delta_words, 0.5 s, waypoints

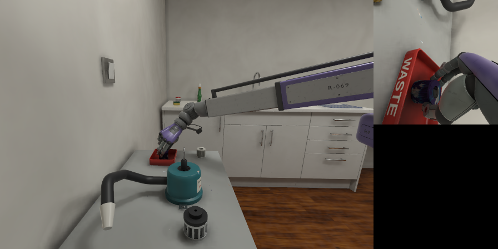R -103 320 787, -45 87 22, -44 0 -90, 38, tips 15 21 122, 24 75 123, 6 73 124, -8 29 64, -17 31 56. Base. Camera 361, 0 23 97, 100 -1 0

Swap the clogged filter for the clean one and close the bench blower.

R away 1 tipaway 0 open 3t500498500i500502500m500502500r500500499l501500501 B500500500
